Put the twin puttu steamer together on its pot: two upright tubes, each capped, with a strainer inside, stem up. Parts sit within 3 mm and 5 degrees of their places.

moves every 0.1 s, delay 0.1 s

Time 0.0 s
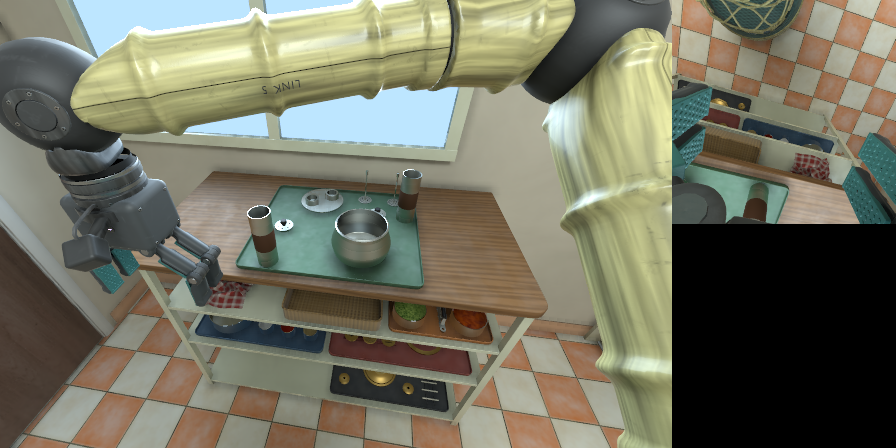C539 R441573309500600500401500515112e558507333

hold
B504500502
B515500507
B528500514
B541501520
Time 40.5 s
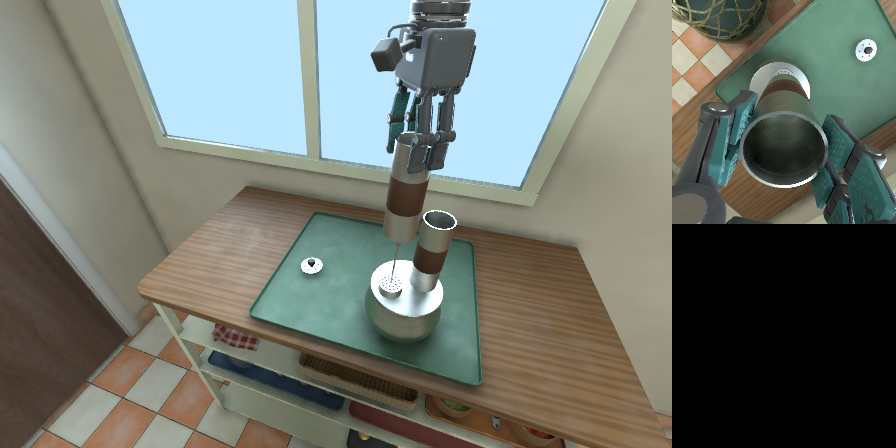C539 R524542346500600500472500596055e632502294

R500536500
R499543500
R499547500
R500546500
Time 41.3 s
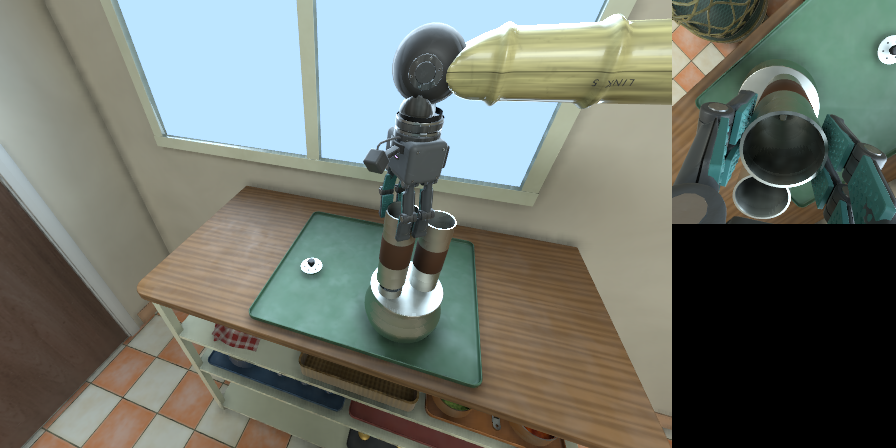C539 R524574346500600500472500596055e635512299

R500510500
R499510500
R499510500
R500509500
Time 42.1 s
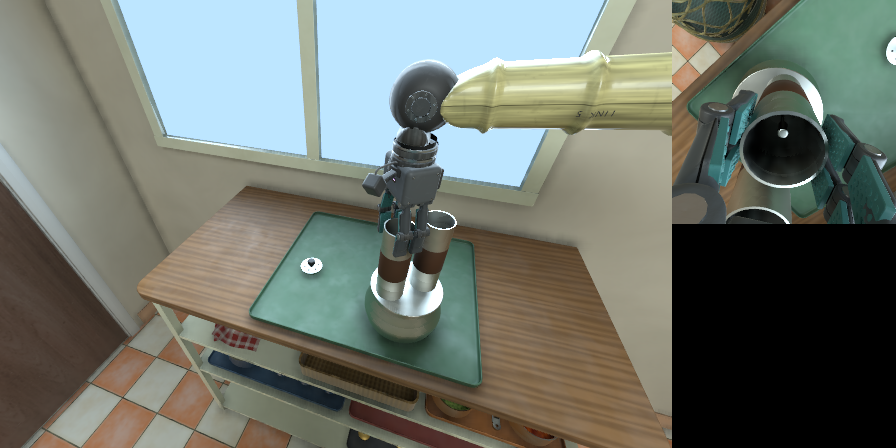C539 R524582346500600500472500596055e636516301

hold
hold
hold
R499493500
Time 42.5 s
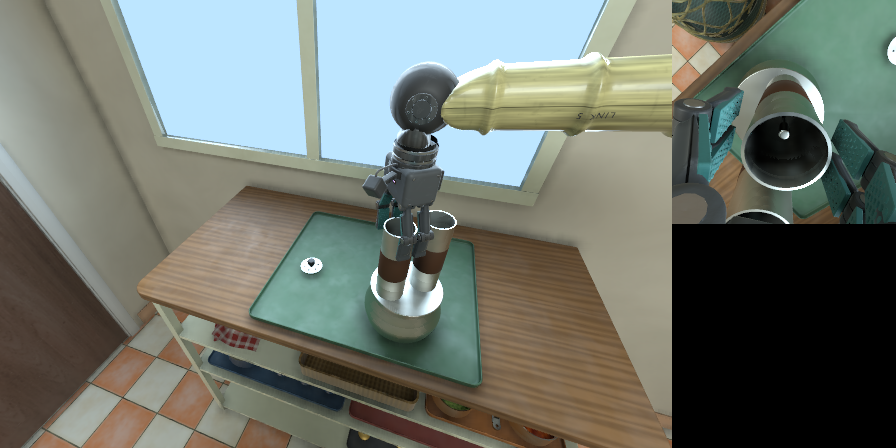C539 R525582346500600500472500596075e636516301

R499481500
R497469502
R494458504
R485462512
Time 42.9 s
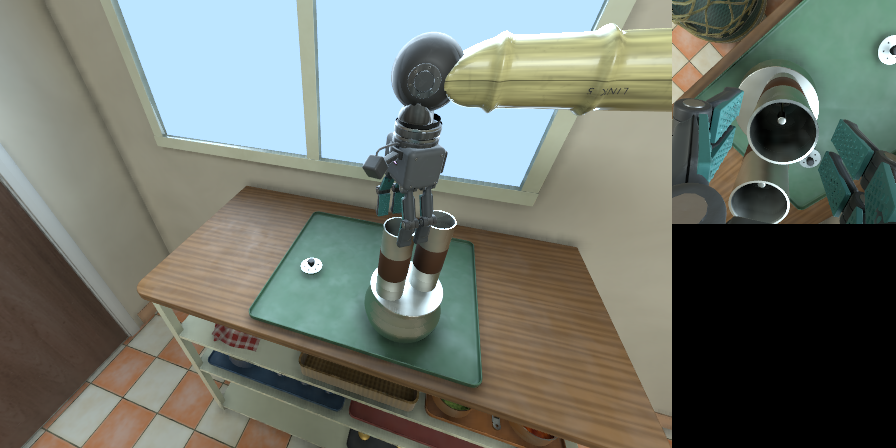C539 R524573346500600500472500596076e635513300

R473478523
R466500531
R464516533
R467526530e467509533
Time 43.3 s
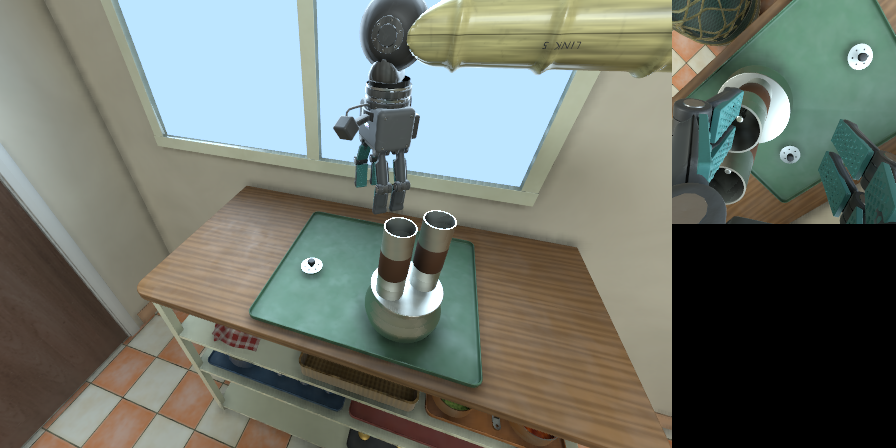C539 R512566357500600500472500596075e624507306

R469531527
R470535526
R471538524
R473541523
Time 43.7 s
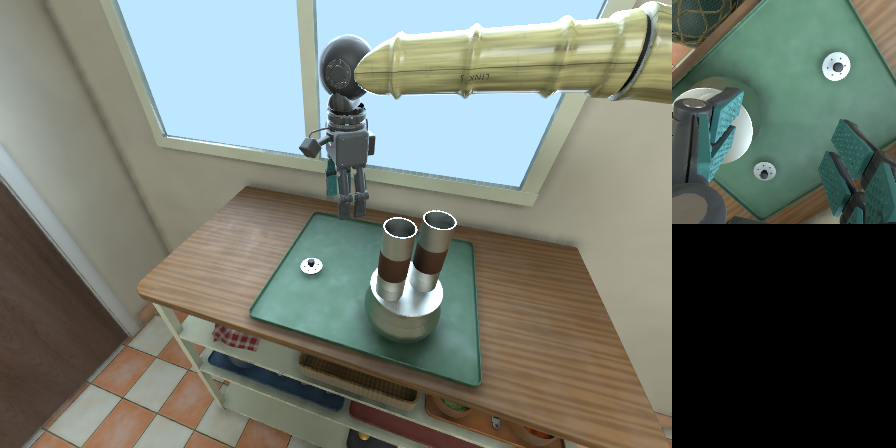C539 R499579368500600499472501596075e610512319

R475542522
R477543521
R478544520
R479546518
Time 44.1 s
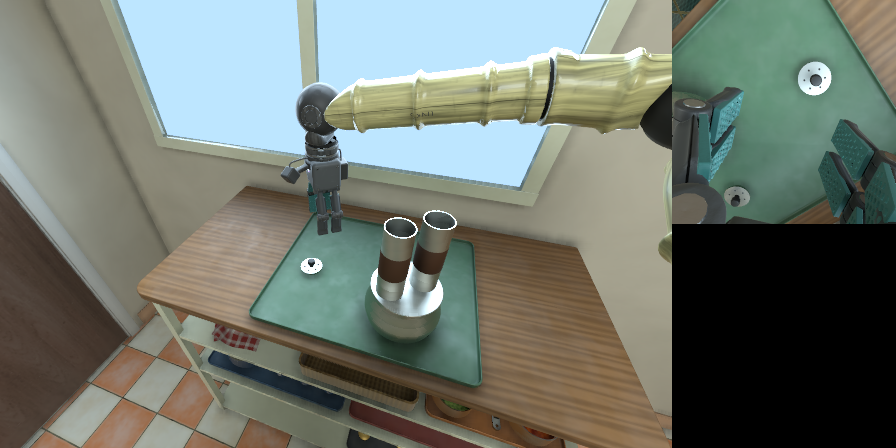C539 R488597378500600499472501596075e599520330

R481548516
R484548514
R488550511
R491545507
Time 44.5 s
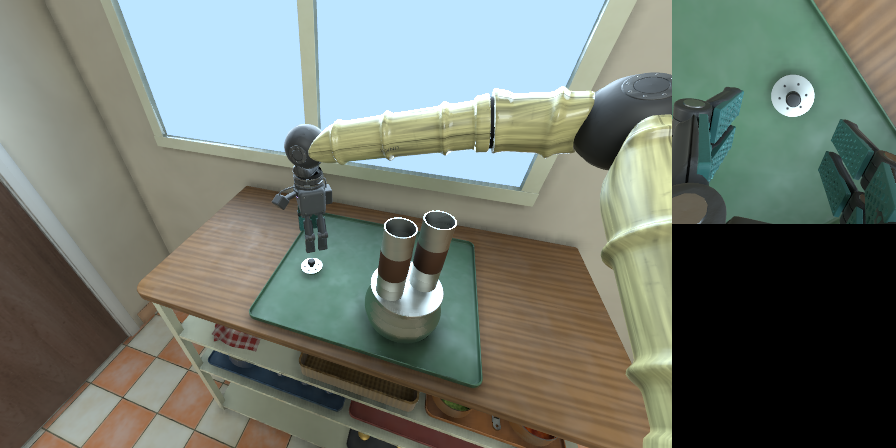C539 R481618385500600499472501596075e589530338

R495536503
R498522501
R500509500
hold
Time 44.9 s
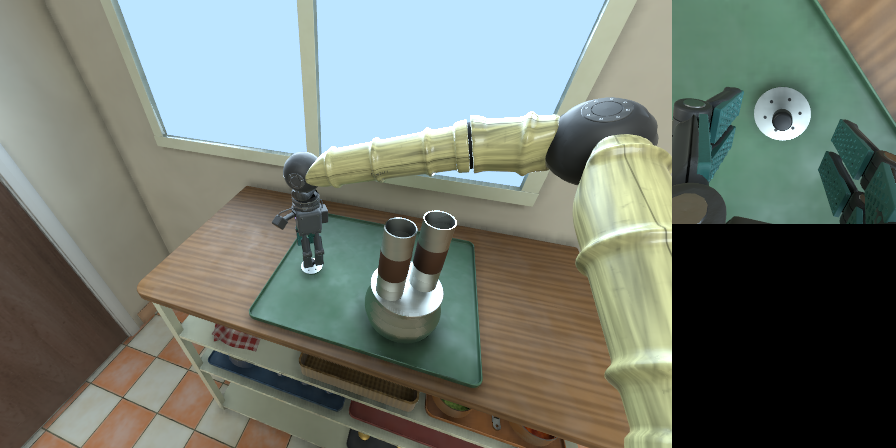C539 R479631386500600500472500596075e585538342

hold
hold
R500509499500500500468
R501517499
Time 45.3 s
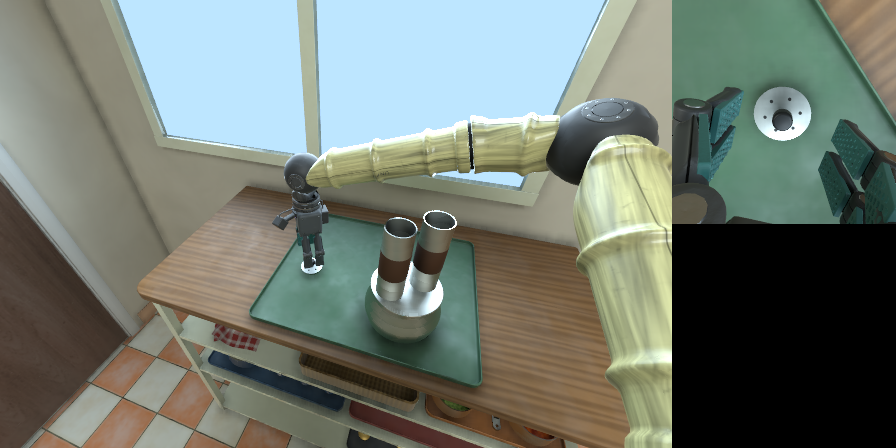C539 R479631386500600500472500596075e586538342

R501520499
R500517499
R500511499
hold
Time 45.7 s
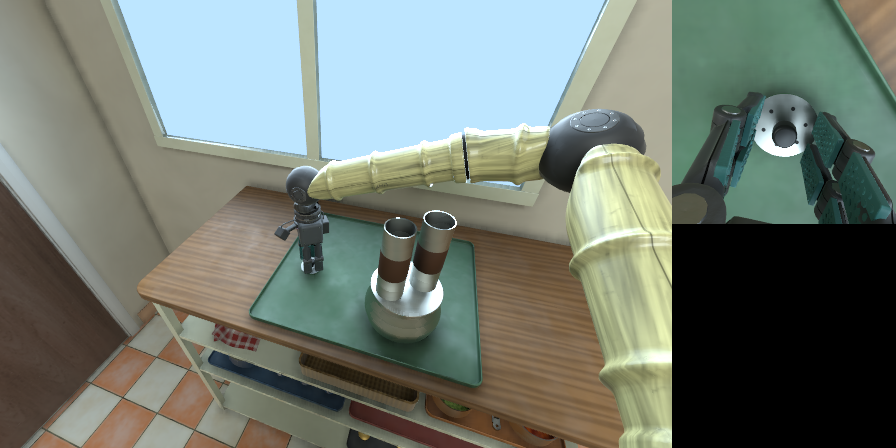C539 R479639386500600500472500596044e585542344

R500500500
hold
R500500500500500500460
R500500500500500500460
R500500500500500500460
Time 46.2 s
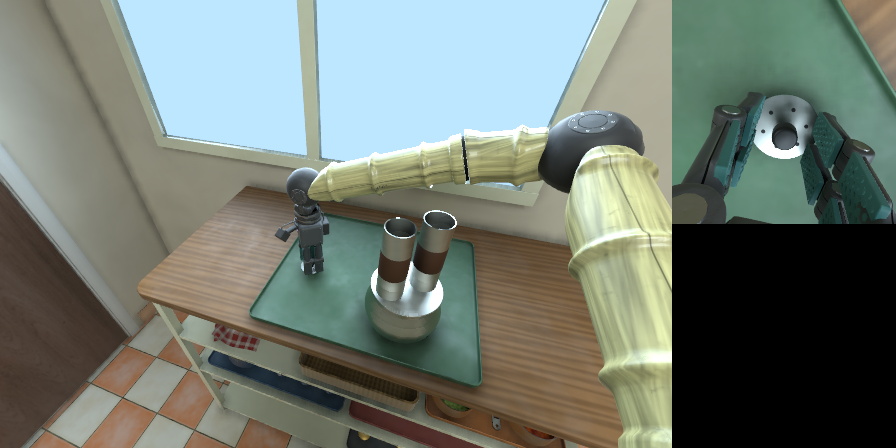C539 R479640386500600500472500596039e585542344

R500499500500500500470
hold
hold
R500498499
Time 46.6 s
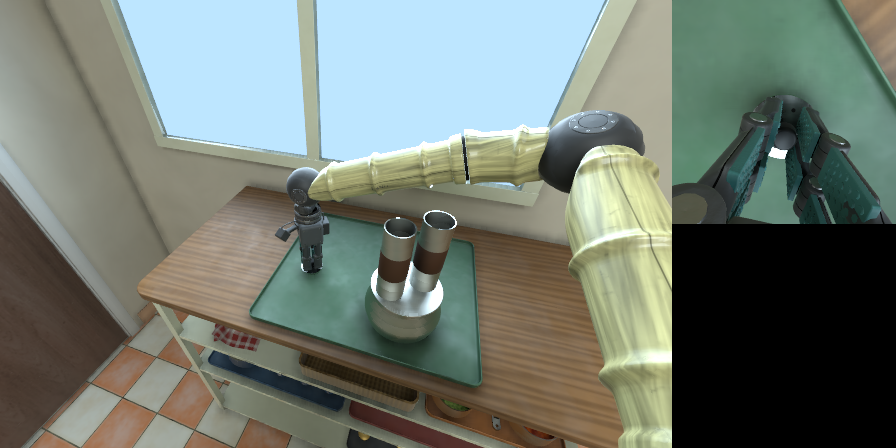C539 R479639386500600500472500596016e585542344

R500487500
R501474500
R507461500
R513453500
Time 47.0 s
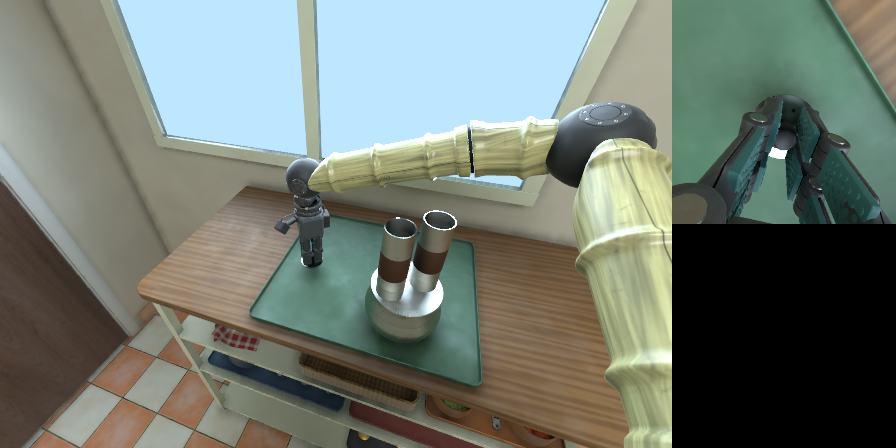C539 R480632386500600500472500596016e586539343

R521451501
R526453501
R529455500
R532457498
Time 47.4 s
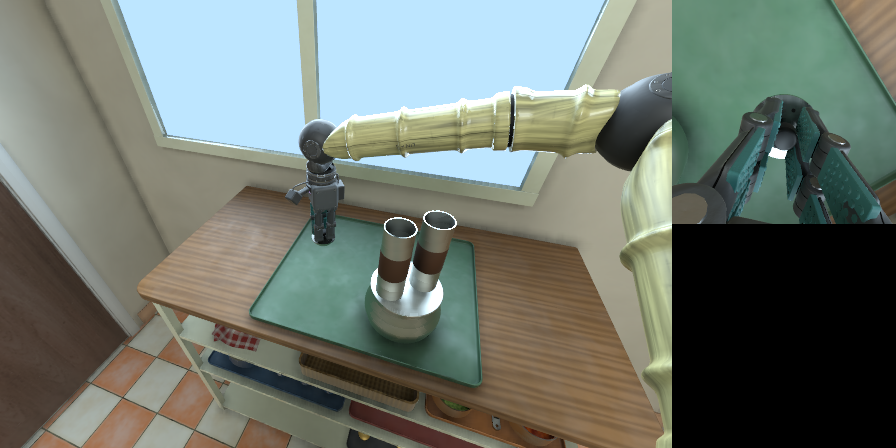C539 R490611386500600500472499596016e595529336

R535458496
R536459494
R537461491e531489477
R537463489
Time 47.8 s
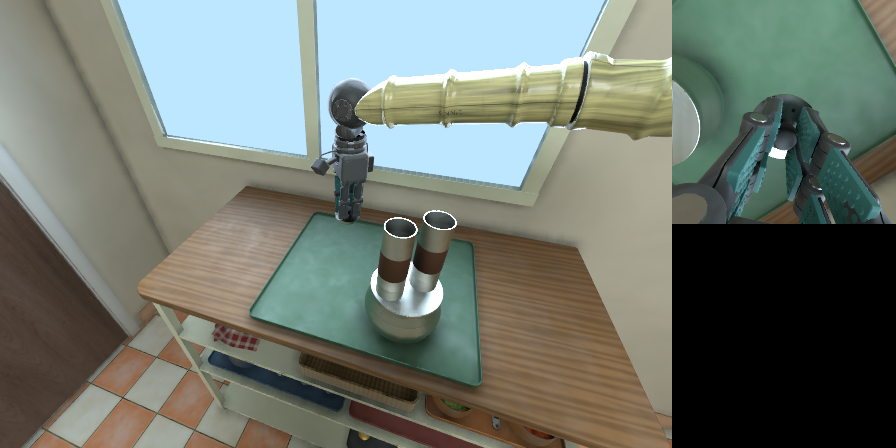C539 R505593384499600501472499596016e608521327

R537464486
R537464482
R536466477
R534469474
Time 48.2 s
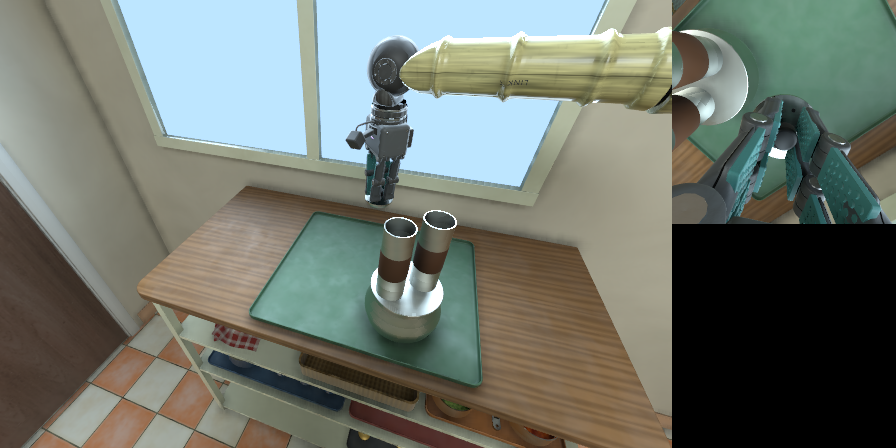C539 R521577377499600501472499596016e622516315

R534471470
R532474466
R530480462
R528487461
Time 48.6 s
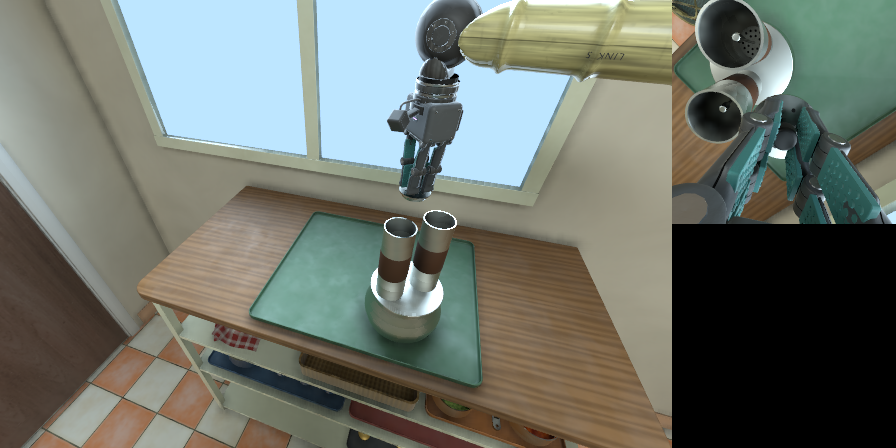C539 R536565363500600501472499596016e635513300

R520499469
R512510479
R504510491
R500504498
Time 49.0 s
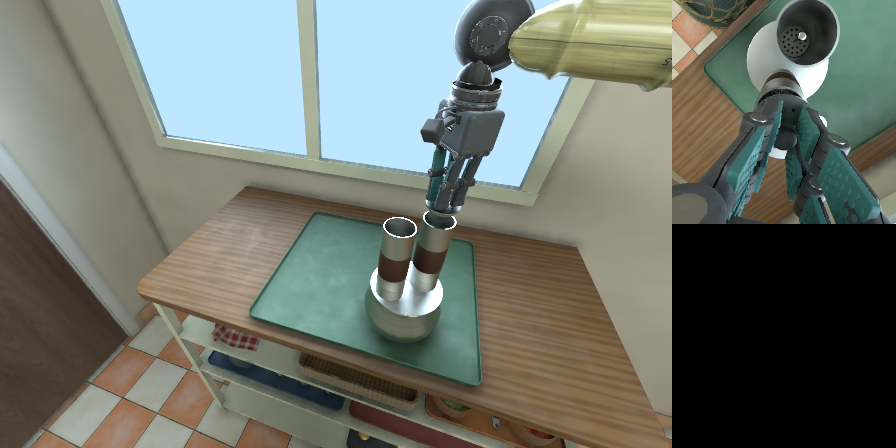C539 R543565352500600501472499596016e645514289

hold
R500500499
R500501500
R499506500
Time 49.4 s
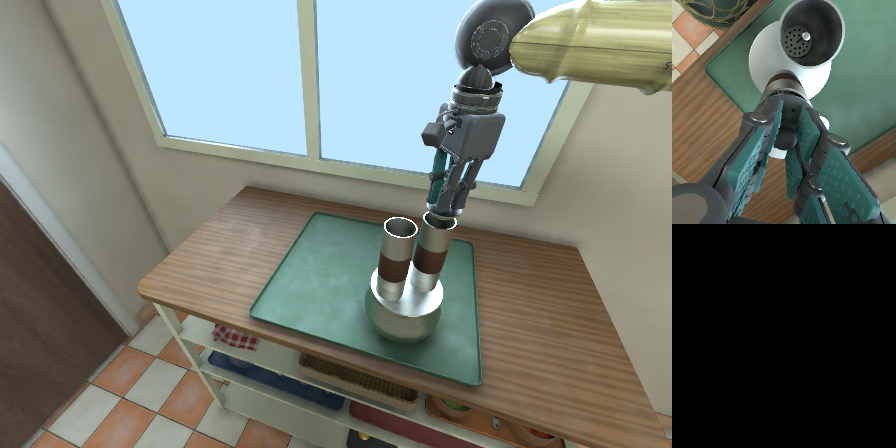C539 R544566351500600500472500596016e646515288

R499511500
R499512500
R500509499
R500507500
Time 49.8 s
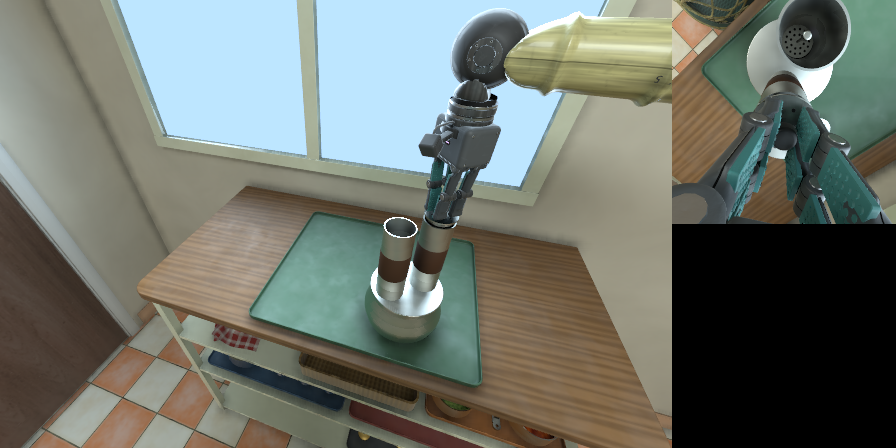C539 R543570351500600500472500596016e646516289

R500506500
R499504500
hold
hold
R500501500500500500528
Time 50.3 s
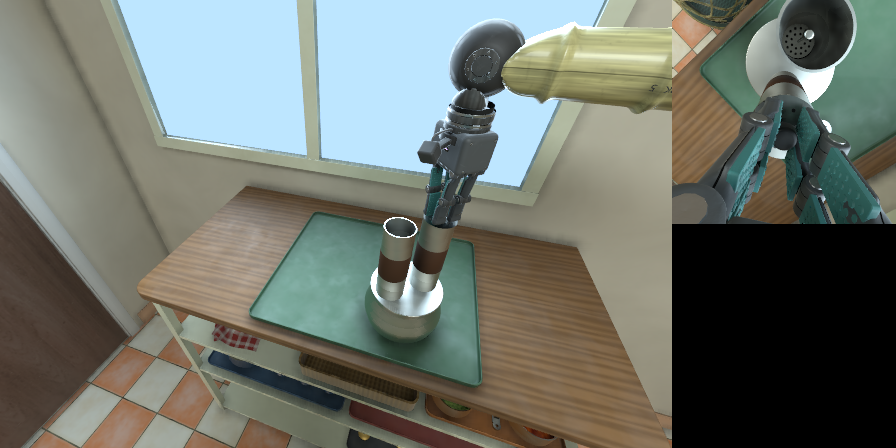C539 R543572351500600500472500596016e646517289

hold
hold
hold
R500492500e500501501
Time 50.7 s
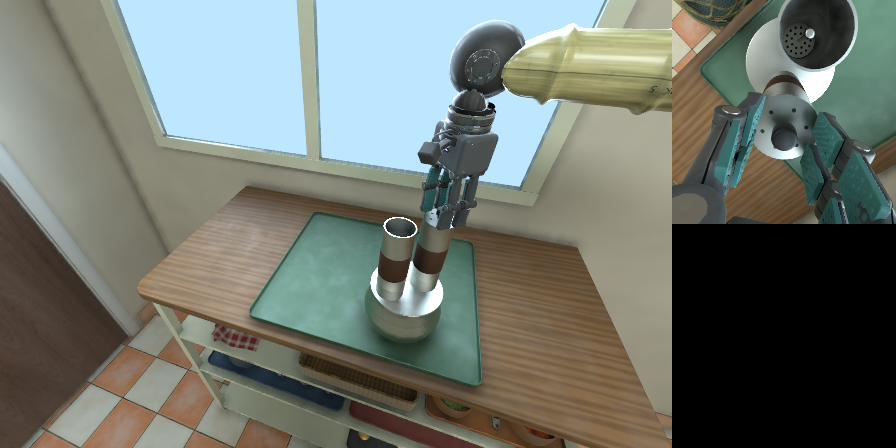C539 R543572351500600500472500596044e647517289

R501480500
R511477505
R528483513
R539500521
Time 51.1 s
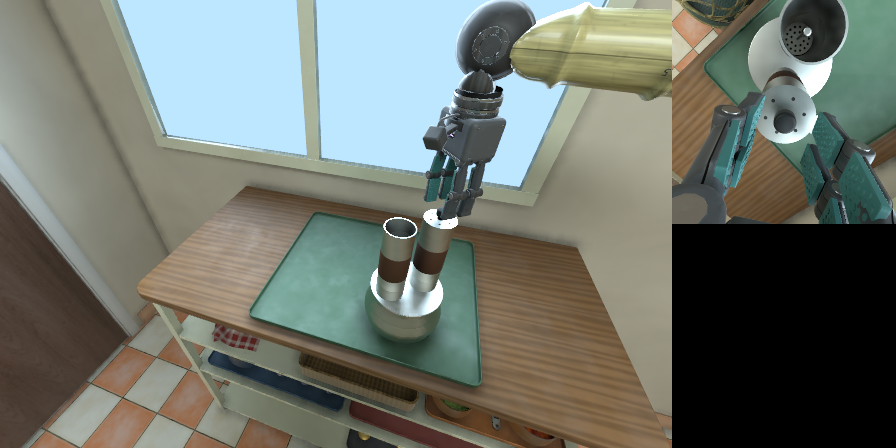C539 R546566352500600500472500596044e647516288

R538519527
R529532531
R517539532
R509543532
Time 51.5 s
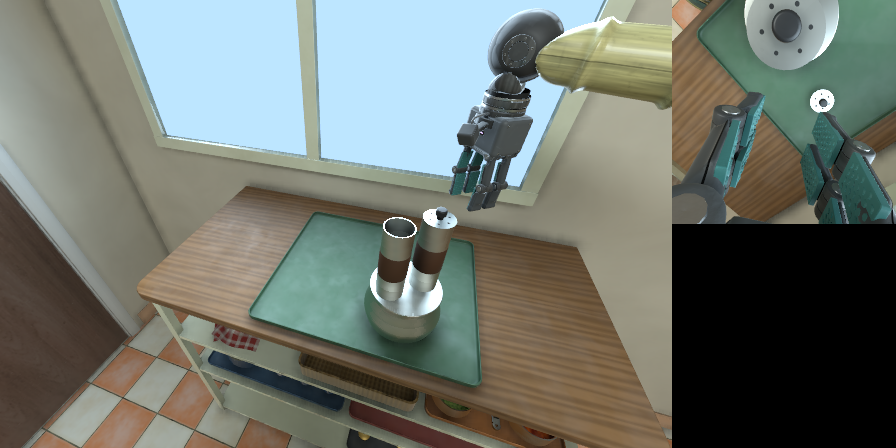C539 R561572363499600500472500596044e652523286

R503546531e495520521
R498548529
R494549527
R491549524
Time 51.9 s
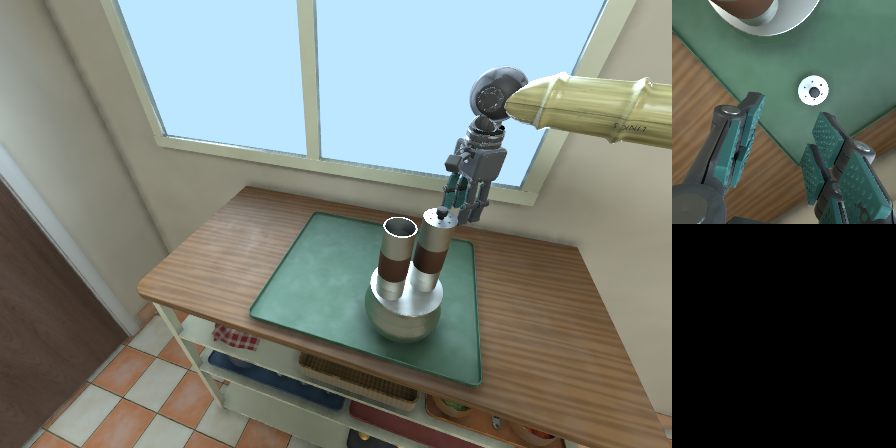C539 R563591377500600499472501596044e651531294

R489551521
R490552518
R492553513e493524519
R494549509
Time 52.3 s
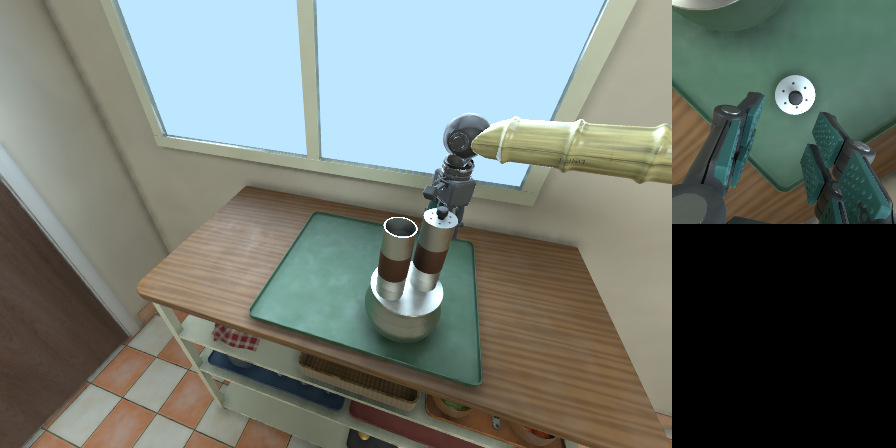C539 R560610386500600499472501596044e646539304

R496539504
R497525501
hold
R499501500
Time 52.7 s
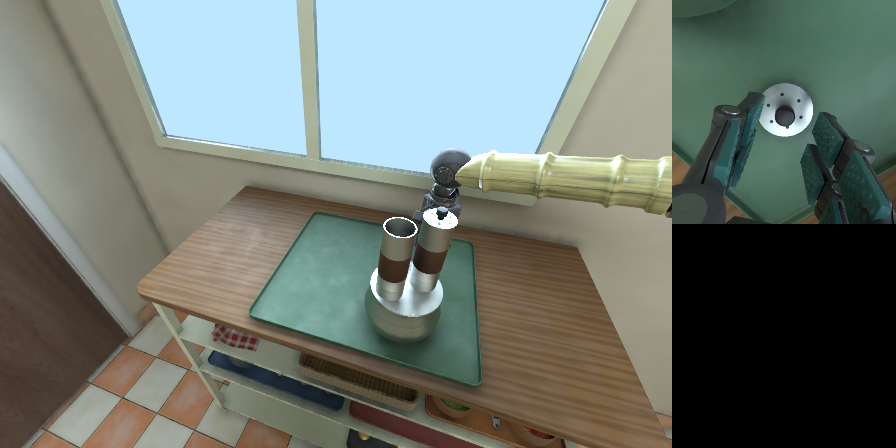C539 R558630389500600500472500596044e644546309

hold
hold
R499508499
R498516499
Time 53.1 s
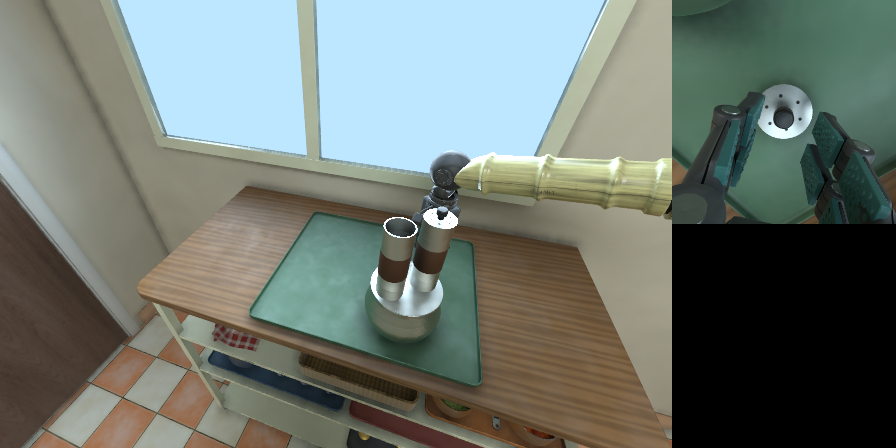C539 R558631389500600500472500596044e645547309

R499520499
R500518500
R500510500
hold
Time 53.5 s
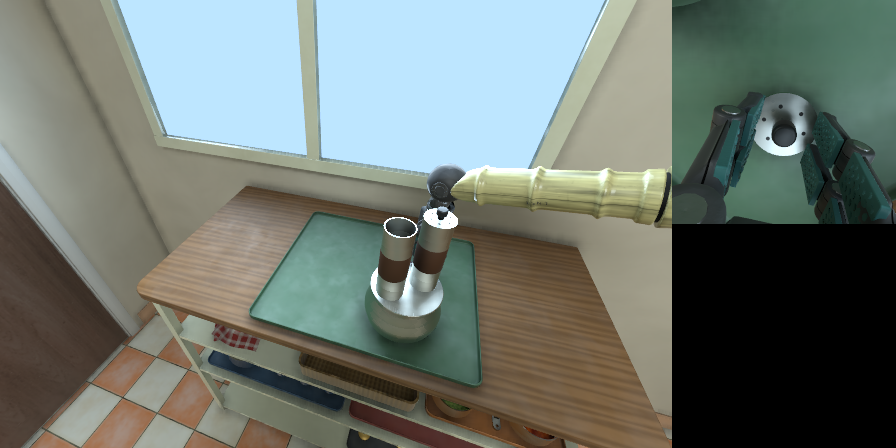C539 R558639389500600500472500596044e644550310

R499500499
hold
R500500500
hold
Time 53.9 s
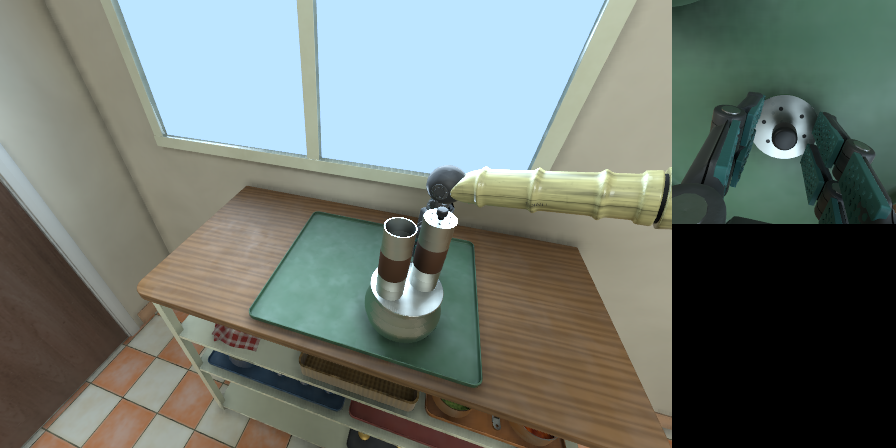C539 R558639389500600500472500596044e644550310

R500499500500500500460
R499499500500500500460
R499500500500500500460
R500500500500500500470
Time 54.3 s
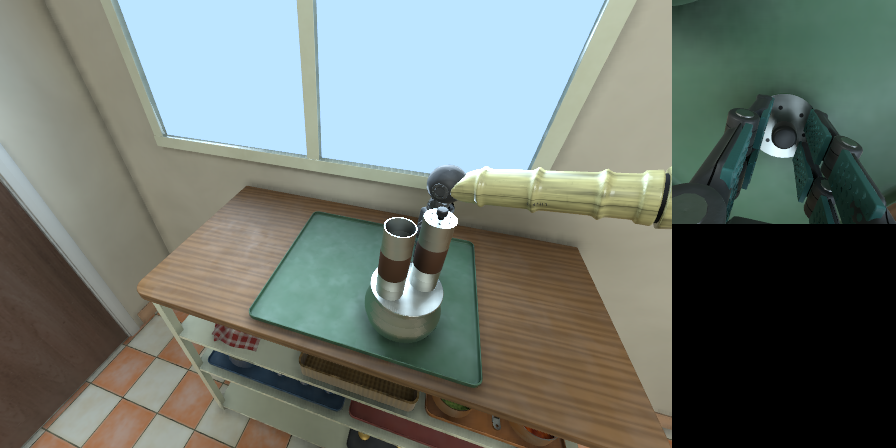C539 R558639389500600500472500596018e644550310

hold
hold
R499493500
R499480500
R497465499
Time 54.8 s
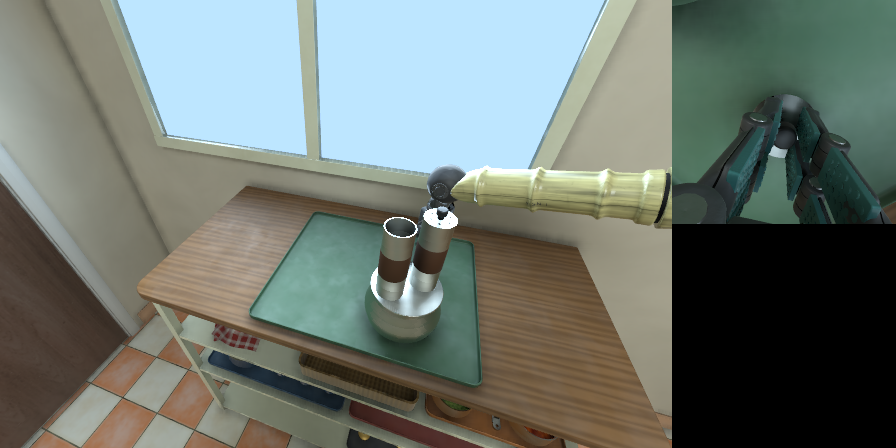C539 R558639389500600500472500596016e644549310

R493454498e498482496
R488448497e495481498
R483447497
R479449495
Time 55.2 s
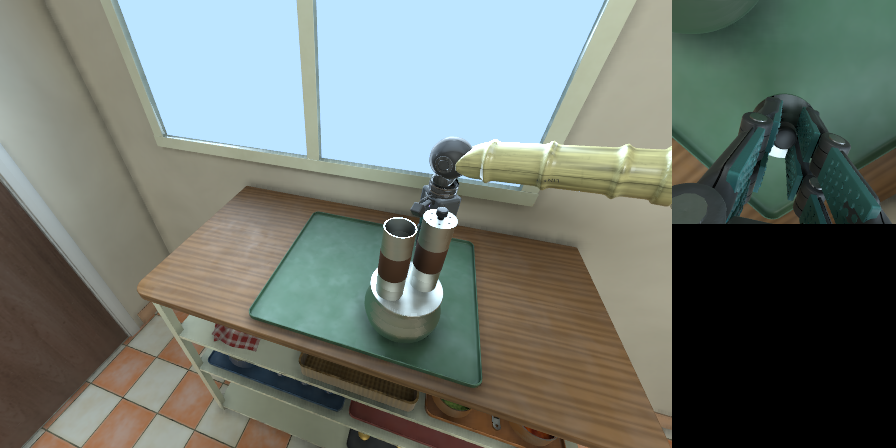C539 R555620388500600501472499596016e644542308

R476450493
R473451491
R472453488
R471456485
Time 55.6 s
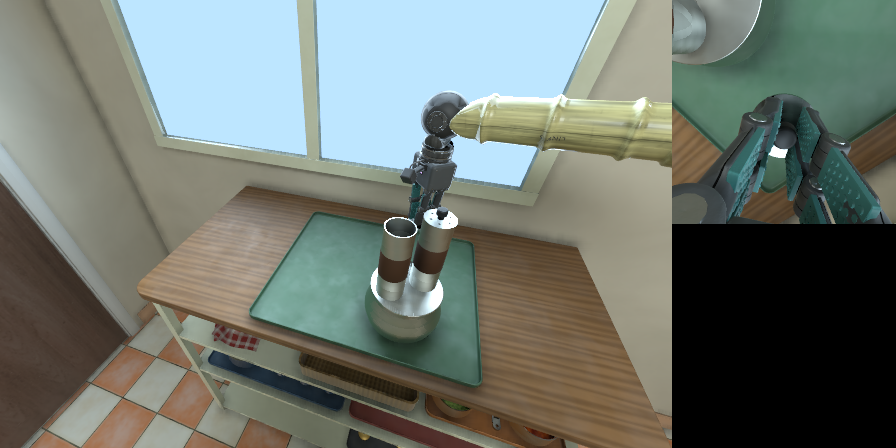C539 R546598385500600500472500596016e638530309

R472457481
R473458476
R475460472
R477463466e493481493
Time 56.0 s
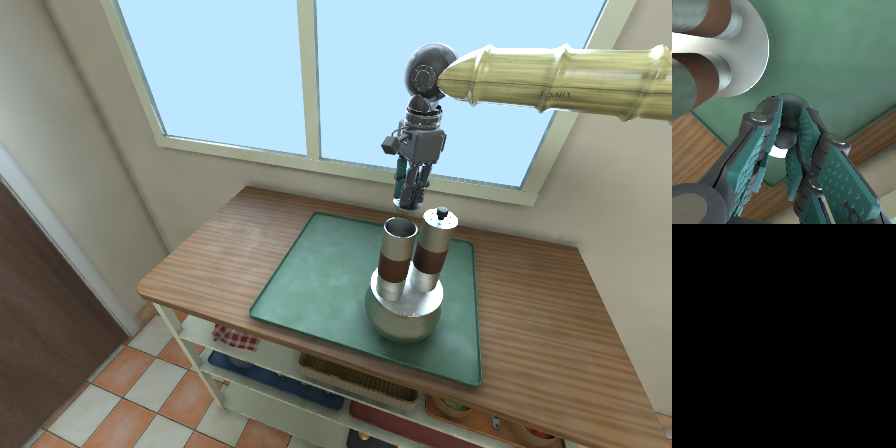C539 R534579377500600501472499596016e632519308

R481466461
R487473456
R492481451
R496493456
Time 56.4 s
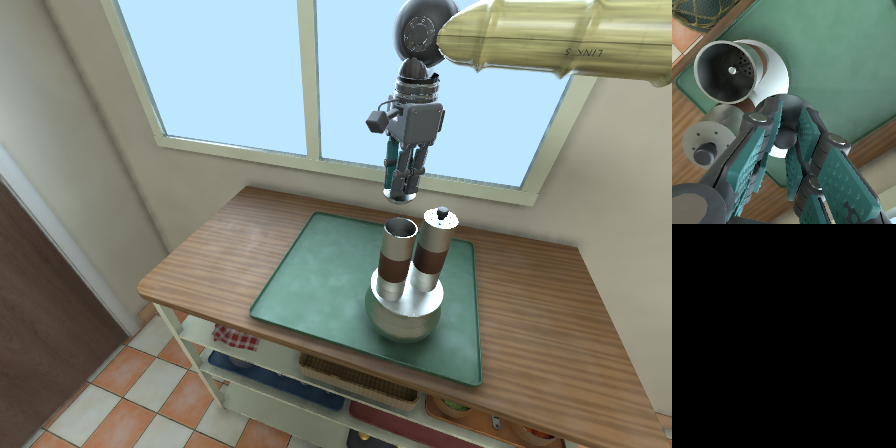C539 R525564360500600501472499596016e631511302

R500508470
R501514484
hold
hold
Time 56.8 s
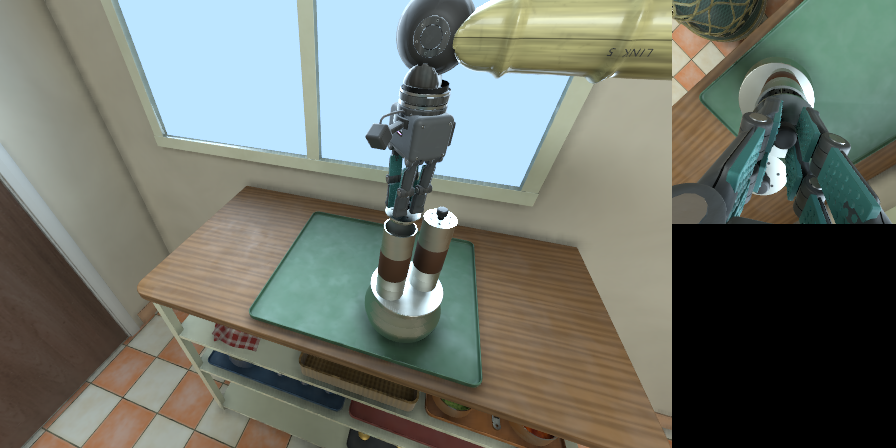C539 R525565346500600501472500596016e635509297

hold
hold
R500507500
R500513500
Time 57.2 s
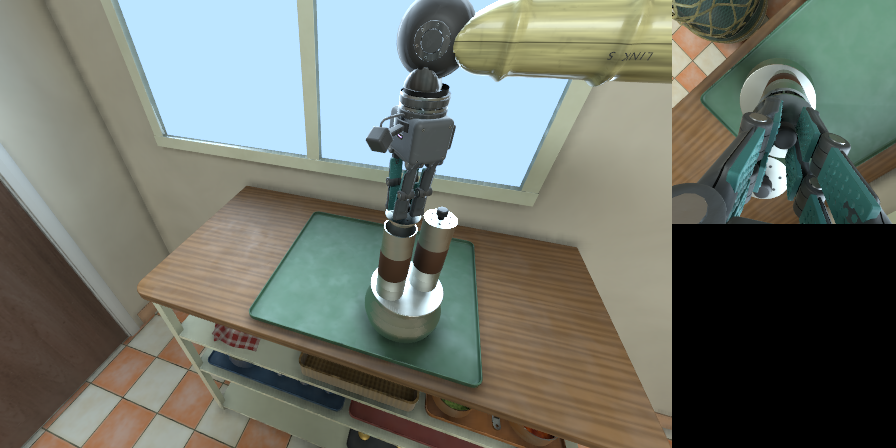C539 R525565346500600500472500596016e635509297

R500513500
R499510500
R499507499
R499506499
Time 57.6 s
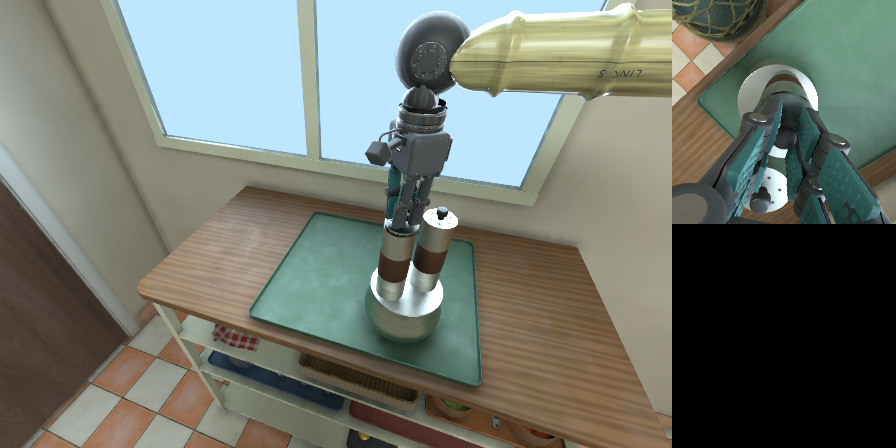C539 R525571346500600500472500596016e635511298

R500504500
hold
hold
R500502500500500500540
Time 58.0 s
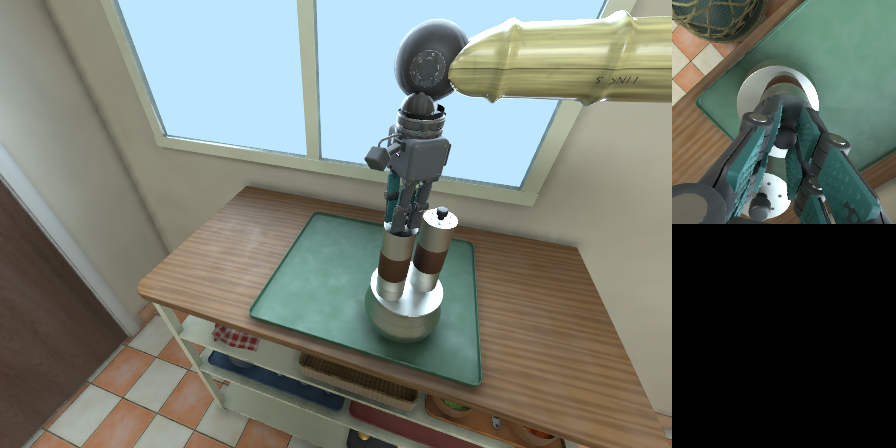C539 R525572346500600500472500596016e635511299

R500502500500500500540
R500501501500500500539
hold
hold
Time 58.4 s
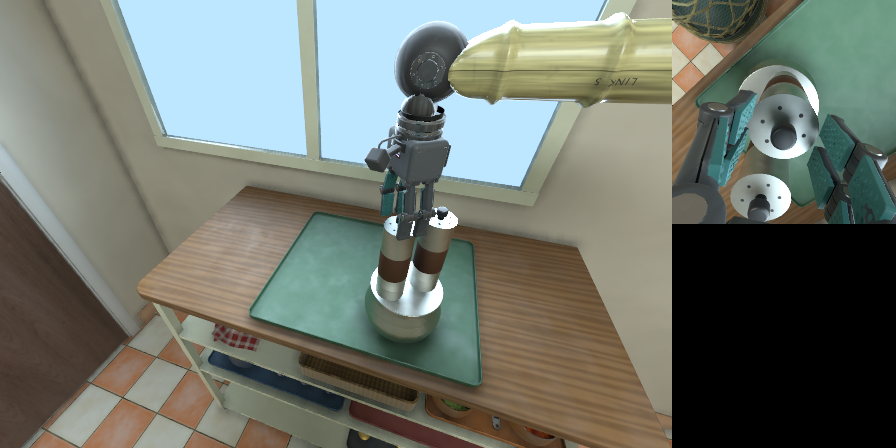C539 R525572346500600500472500596059e635512299

hold
R500494500
R499484499
R495473496
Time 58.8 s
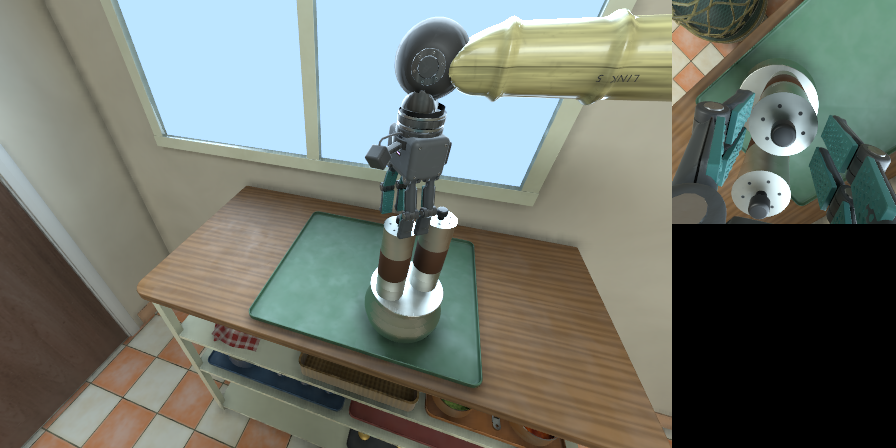C539 R525570346500600500472500596059e635511298

R487466490e490485498
R479465483e485482499
R472469479
R469475476
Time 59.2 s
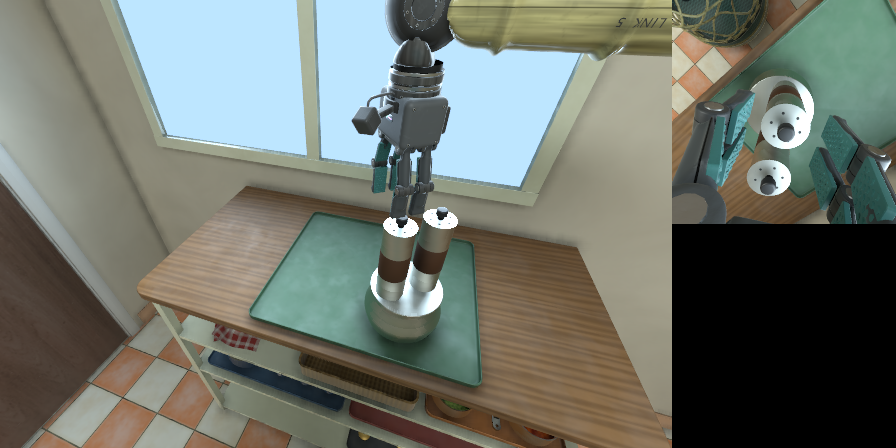C539 R518556341500600500472500596059e631505297

R467479474
R471487477
R478498483
R487504490
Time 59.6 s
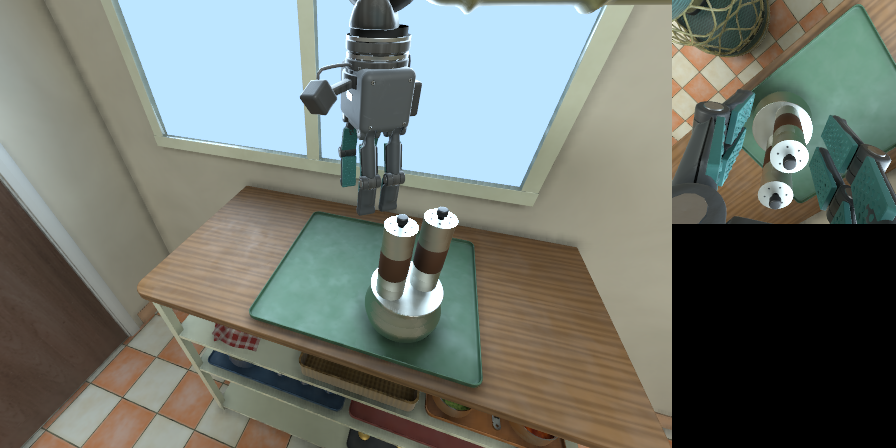C539 R506549331500600501472500596059e622496297

R495503496
R499500499
hold
hold
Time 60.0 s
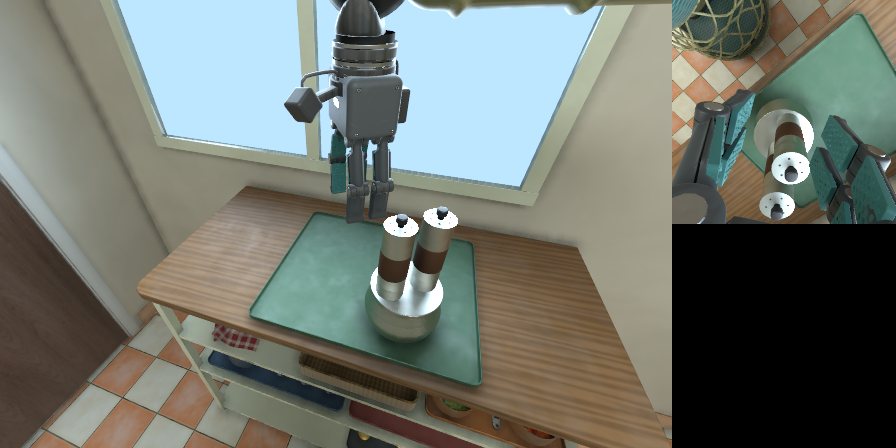C539 R503550329500600500472500596059e619494298

hold
hold
hold
hold
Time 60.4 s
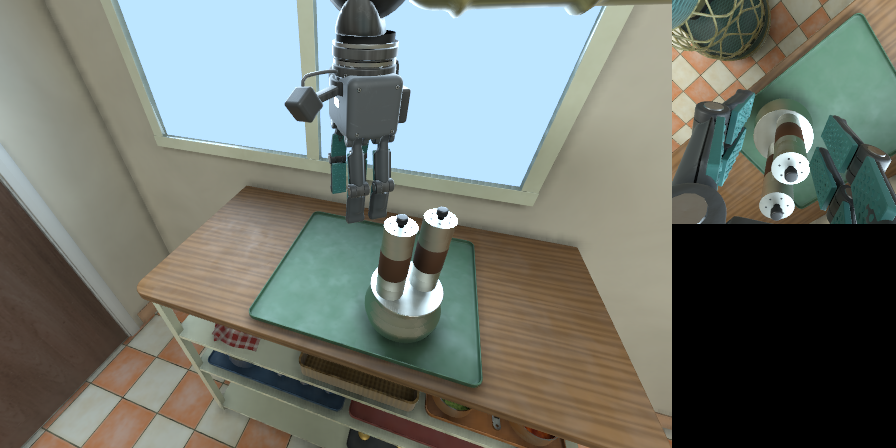C539 R503550329500600500472500596059e620494298

hold
hold
hold
hold
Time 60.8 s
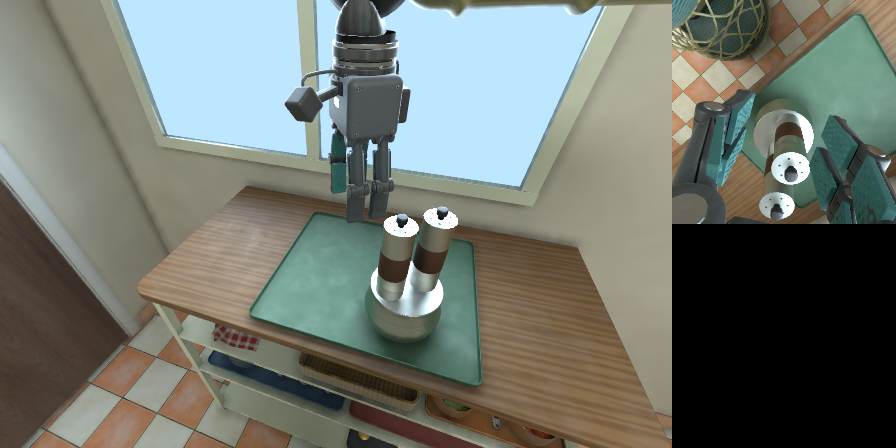C539 R503550329500600500472500596059e620494298

done
